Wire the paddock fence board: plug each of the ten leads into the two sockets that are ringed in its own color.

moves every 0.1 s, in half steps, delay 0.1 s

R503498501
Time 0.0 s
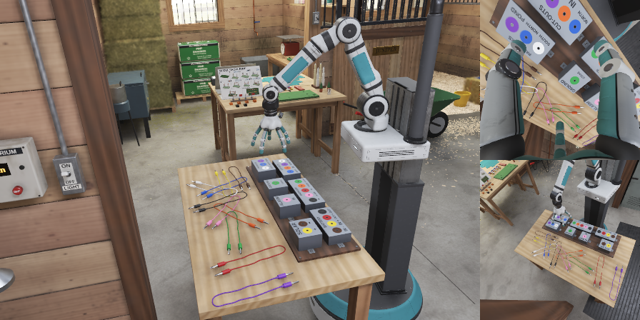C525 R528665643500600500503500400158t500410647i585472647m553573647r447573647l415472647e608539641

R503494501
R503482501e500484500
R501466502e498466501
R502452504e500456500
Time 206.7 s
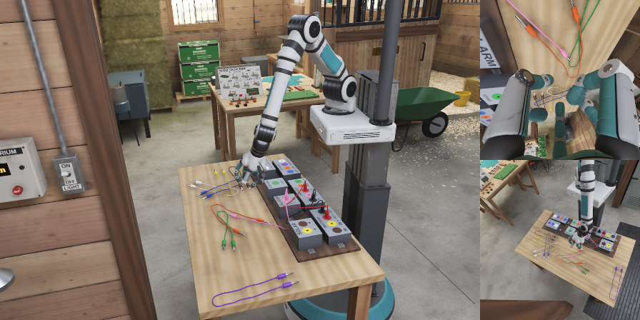C525 R494682580466591525427458554045t500469646i526492608m518524647r482525647l474492608e552538595

R470592496512494517500
R482594499511494515500
R491584500508494514500
R498568501507496512500
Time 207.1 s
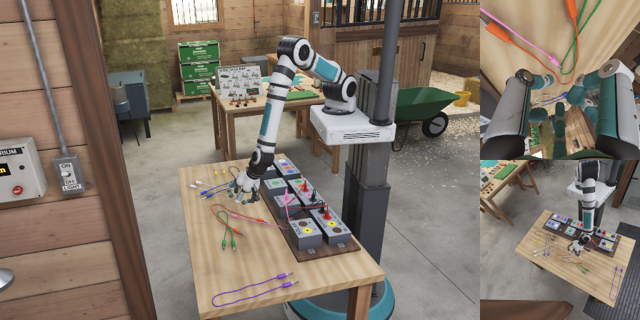C525 R486701579455584531430445547045t500469646i526492608m518524647r482525647l474492608e544557585

R503538503
R505512502
hold
hold
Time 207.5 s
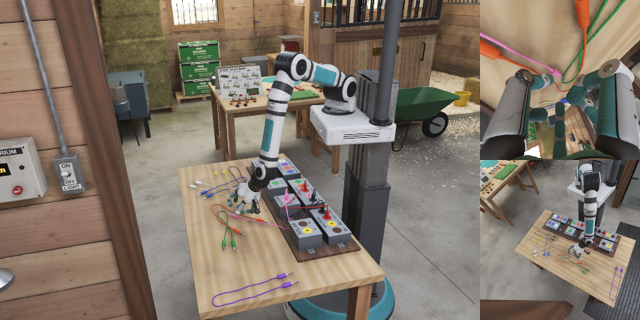C525 R486708579452581533432441544045t500469646i526492608m518524647r482525647l474492608e543562582

Rt500510500m502504500r498503500
Rt500515501
Rt500524492m502503500
Rt500530480
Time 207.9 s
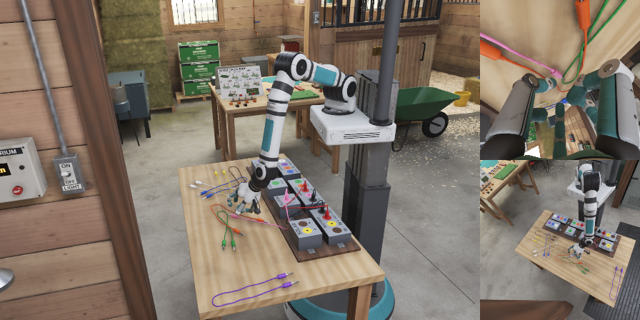C525 R486708579452581533432442544042t500480647i526492608m519527647r480527647l474492608e543562582

Rt500530475
Rt500524478
Rt500518482
Rt500516480
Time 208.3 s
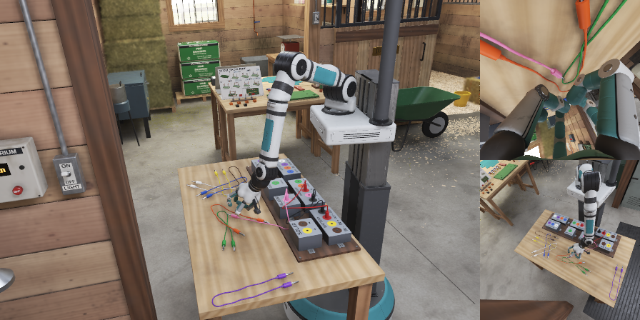C525 R486708579452581533432442544041t500517619i526492608m520528647r480528647l474492608e543562582

Rt500511482
Rt500506487
hold
hold
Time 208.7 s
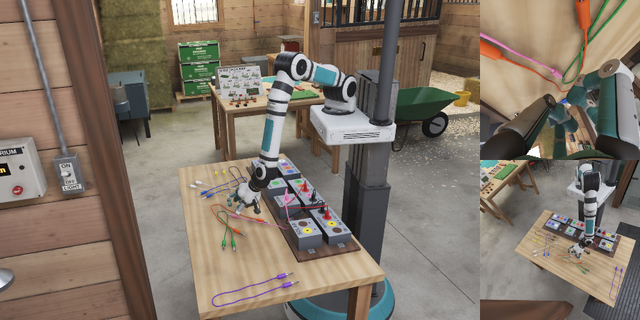C525 R486708579452581533432442544048t500528600i526492608m520528647r480528647l474492608e543562582

R502530504
R502560504498498501500
R501564502
R501548502
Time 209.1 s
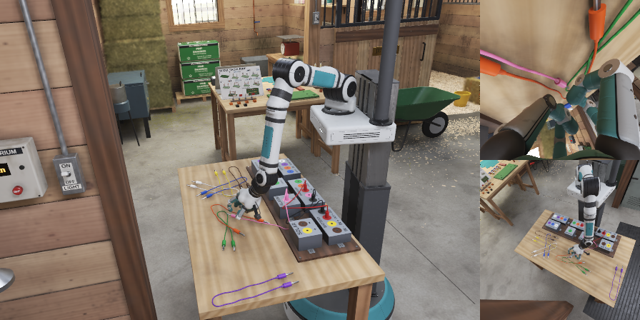C525 R486718579451581532432442544048t500528600i526492608m520528647r480528647l474492608e540570580

R503532503
R503518503
R501508502
hold
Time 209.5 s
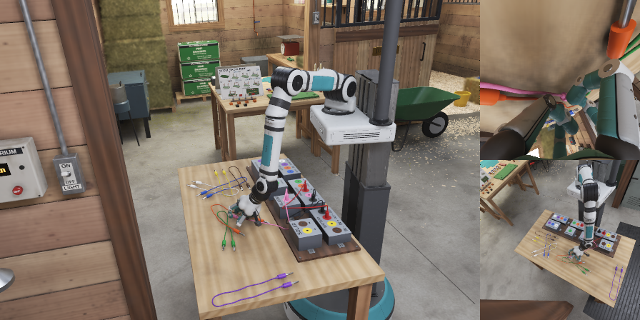C525 R486724579451581532432442544049t500528600i526492608m520528647r480528647l474492608e539575579

hold
hold
Rm497495501r503495501
hold
hold
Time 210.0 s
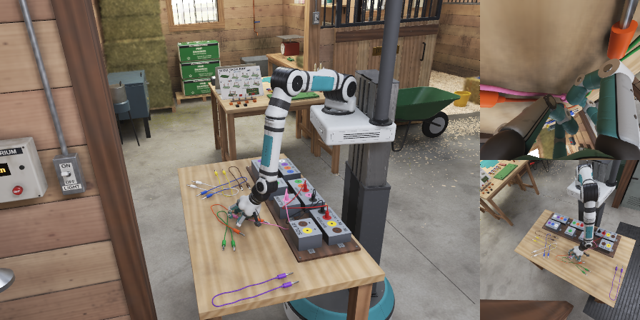C525 R486724579451581532432442544048t500528600i526492608m520527647r480527647l474492608e539575579

Rm497495501r503496501
Rm497496501r504496501
Rm497496501r504496501
Rm496495499r504494499
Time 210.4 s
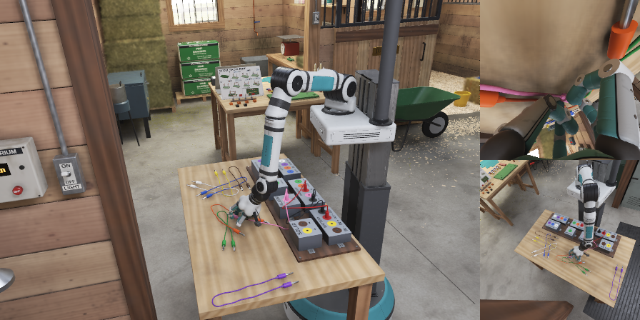C525 R486724579451581532432442544038t500528600i526492608m516521649r485521649l474492608e539575579

Rt500500499m495494498r505493498
Rm495493498r505493498
R503498501m495494498r506493498
Rt500500501m495496499
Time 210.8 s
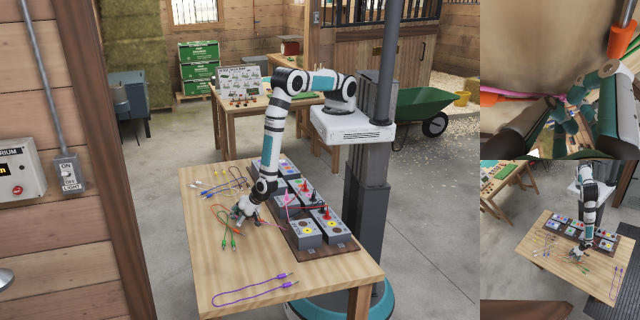C525 R486724579451581532432442544032t500528599i526492608m514517648r487517649l474492608e539575579

Rm495498499r505495498
hold
R503496501r505496497
R503490501
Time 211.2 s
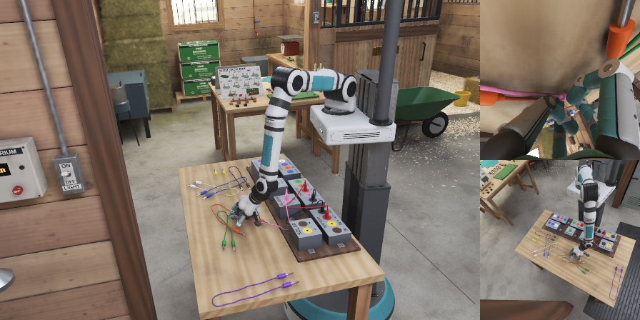C525 R486723579451581532432442544031t500528600i526492608m514516649r487516649l474492608e539575579

R501478502
R501462502498502501500t500500499r505499498
R501438502502510495500
R499416503507516486500r504500499
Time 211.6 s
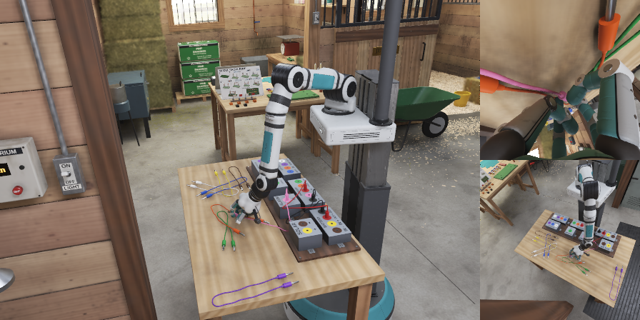C525 R486719579451581531432442545029t500528600i526492608m514516649r487514648l474492608e540571580

R498402501504520479500t500500501r504501499
R500404500499522477500m495498498
R500438500497514484500
R501478502
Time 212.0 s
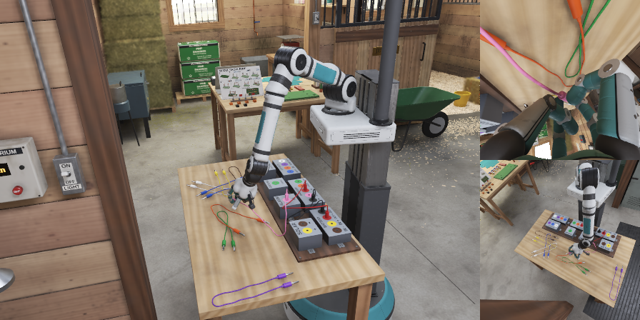C525 R486700579467586539432450553030t500528600i526492608m513516649r487514648l474492608e543556586

hold
hold
R503464501
R503430501
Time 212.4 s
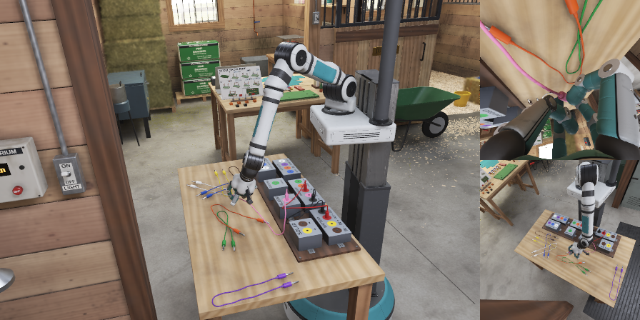C525 R486697579471587539431452554030t500528600i526492608m513515648r486515648l474492608e545552588

R503416501
R503420503
R501422502
R501428502
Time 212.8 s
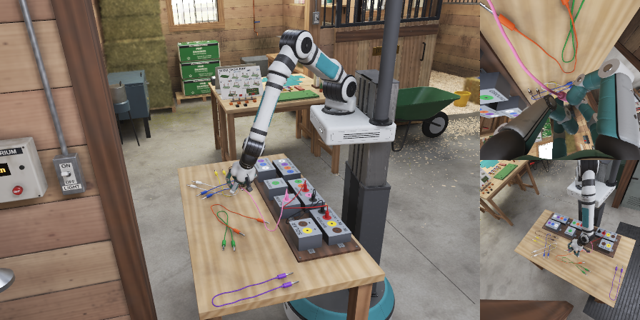C525 R486682579470587539431452554030t500528600i526492608m513515648r486515648l474492608e550543592

R502454504
R502482504
hold
hold
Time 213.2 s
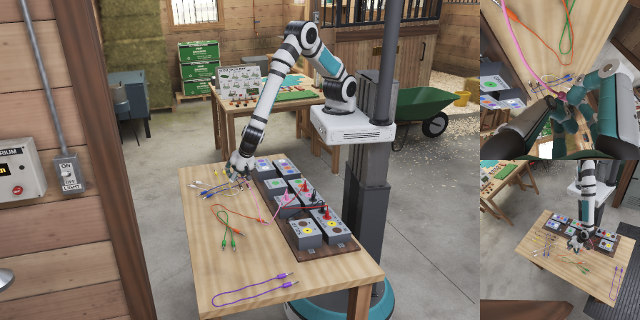C525 R486671579470587539431452554030t500528600i526492608m513515648r486515648l474492608e553537595

hold
hold
B499500500
B492498500
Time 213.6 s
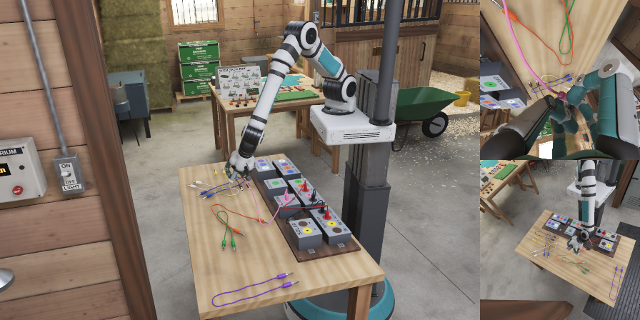C525 R486672579470587539431452554030t500528600i526492608m513515648r486515648l474492608e553537595

B478495500
B463491500
B452489500
B447487500
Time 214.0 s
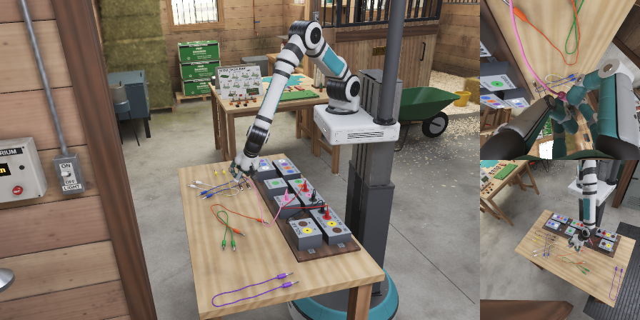C525 R494672581471587539431452554030t500528600i526492608m513515648r486515648l474492608e562536598

B447487500
B453489500
B464492500
B478495500
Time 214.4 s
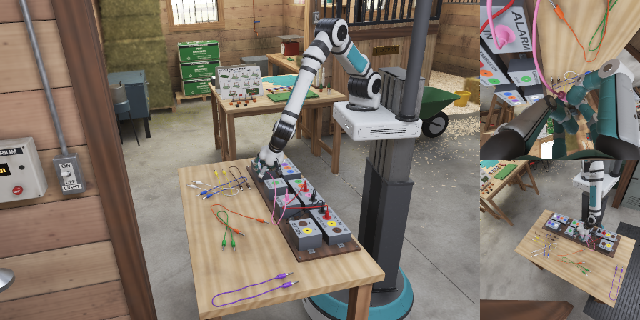C525 R518671587470587539431452554030t500528600i526492608m513515648r486515648l474492608e584537603

hold
hold
B500500500
hold
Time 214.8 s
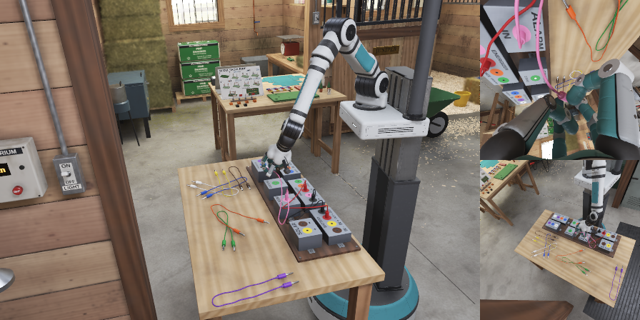C525 R523672588470587539431452554030t500528600i526492608m513515648r486515648l474492608e590537605

hold
hold
hold
hold
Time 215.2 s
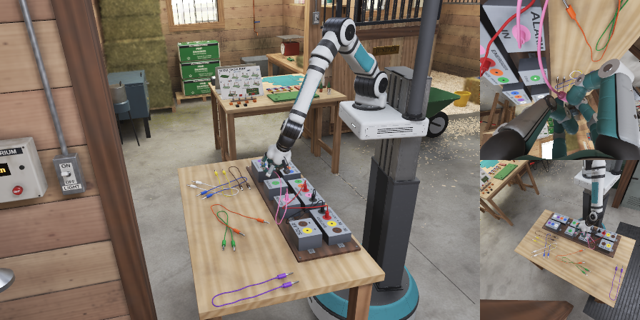C525 R523671589470587539431452554030t500528600i526492608m513515648r486515648l474492608e590537605

hold
hold
R511478506487506495500
R521458508474512490500
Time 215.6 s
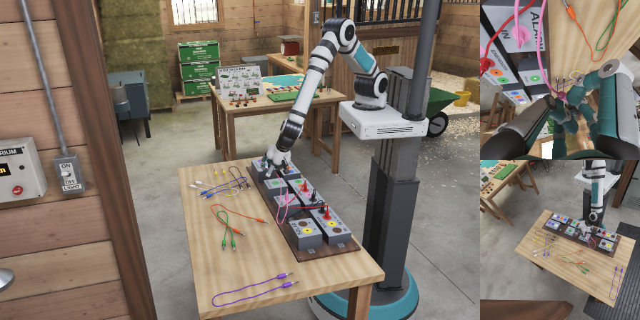C525 R523672589471588538431453555030t500528600i526492608m513515648r486515648l474492608e591535607

R530456513469516489500
R538466516468516488500
R544474516468516488500
R546478515468514488500
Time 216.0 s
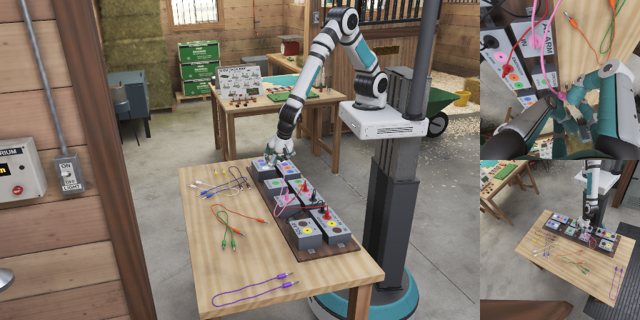C525 R530664591482597519435474572030t500528600i526492608m513515648r486515648l474492608e598525618

R548484516468514488500
R549488518468516488500
R550490520470516487500
R550492520470516487500
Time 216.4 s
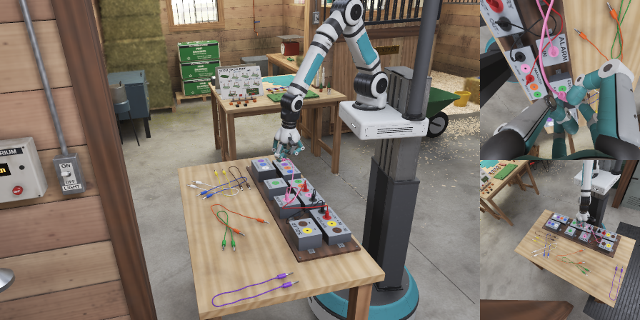C525 R541661593492600498443497582030t500528600i526492608m513515648r486515648l474492608e604519627

R551496517468514488500
R551500517468514488500
R551504517468516488500
R551506517468516488500
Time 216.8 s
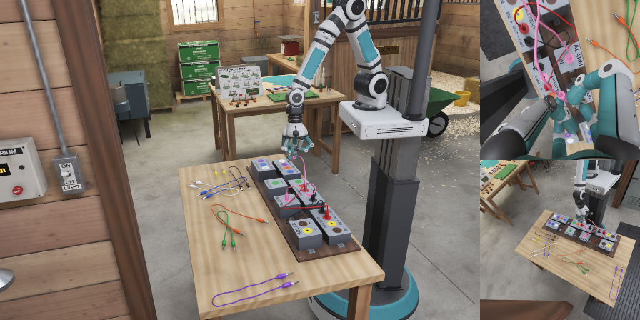C525 R552661596500597475453522586030t500528600i526492608m513515648r486515648l474492608e607516634

R549510518468514488500
R547516517468514488500
R540526513468514488500
R533534512468514488500
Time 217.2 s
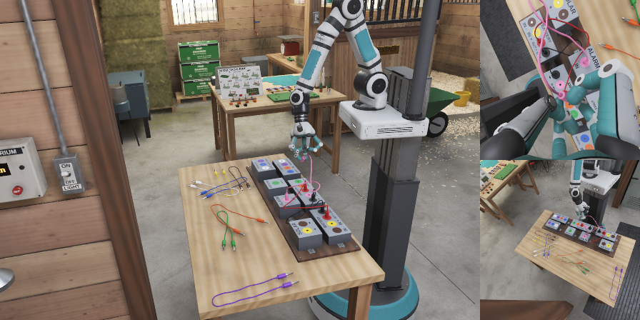C525 R561663599504590456465543583030t500528600i526492608m513515648r486515648l474492608e605517638

R519544509468516488500
R505550507469516489500
R500552504469514489500
R502552504469514489500
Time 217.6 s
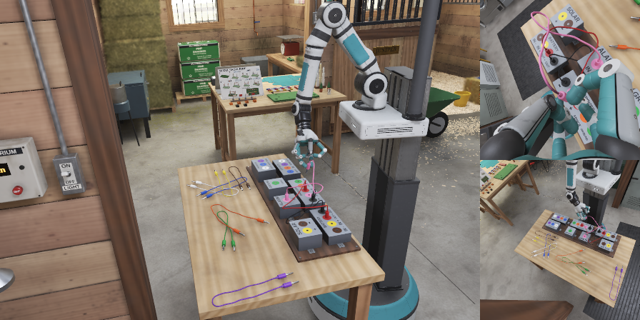C525 R565673599505574433481566572030t500528600i526492608m513515648r486515648l474492608e583530644

R502552506469516489500
R504554505471516489500
R503556503482510493500
R503556501
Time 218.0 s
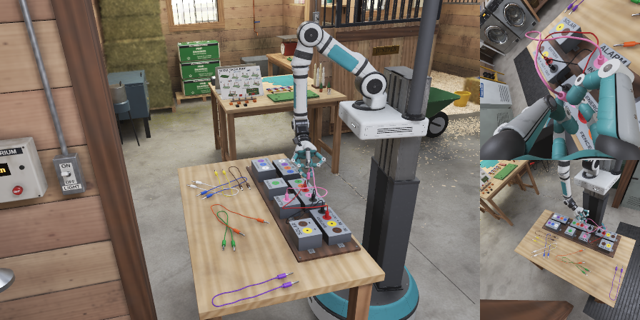C525 R565685599503558418494582558030t500528600i526492608m513515648r486515648l474492608e566549651

R503544501
R503530501
R503514503
hold
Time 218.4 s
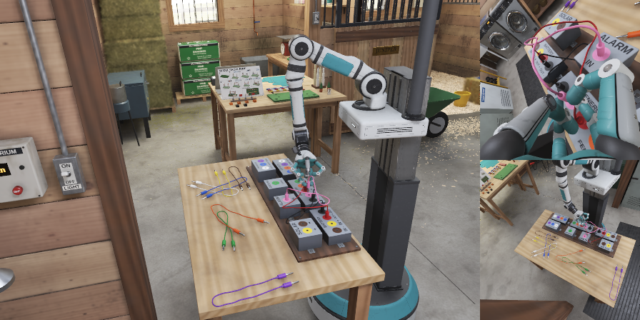C525 R566694599503557418495582557030t500528600i526492608m513515648r486515648l474492608e562557651

R501498502
hold
hold
hold
R506498504493500499500
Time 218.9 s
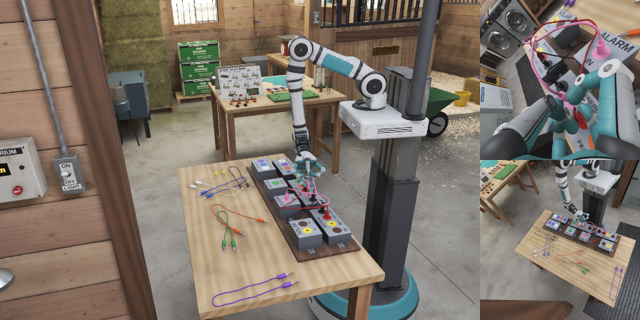C525 R565694599502557418495582557030t500528600i526492608m513515648r486515648l474492608e562556651

R509500505488500497500
R506500504490500498500
R503498503
hold
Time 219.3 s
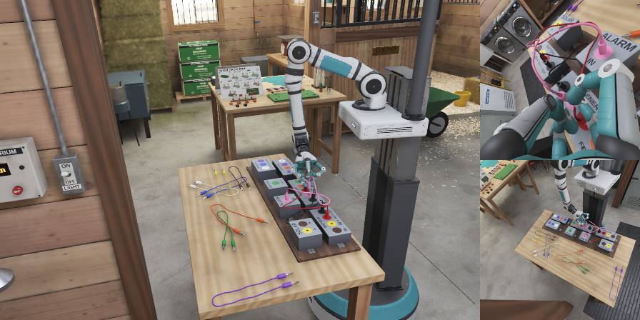C525 R566694600503552415496585552030t500528600i526492608m513515648r486515648l474492608e560560654

hold
R503500501
R504502500
R504502500
R503502501
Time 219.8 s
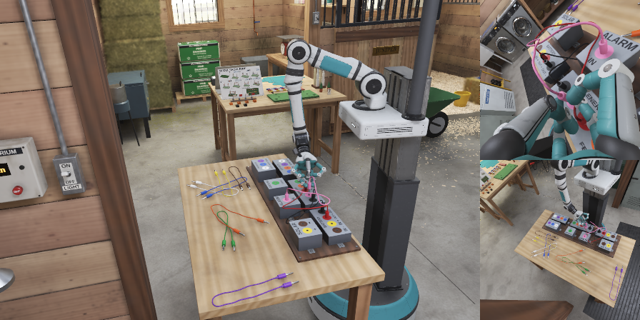C525 R567694600503552415496585552030t500528600i526492608m513515648r486515648l474492608e560560654

R501506502
R501508502
R503510501
R503512501
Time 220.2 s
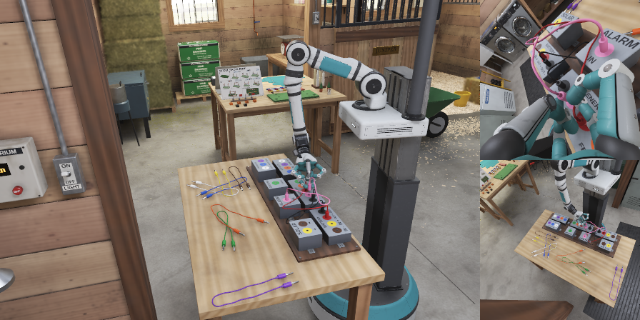C525 R567696600503552415496585552029t500528600i526492608m513515648r486515648l474492608e559562654

hold
hold
hold
Rt500500499m503505500r497505500
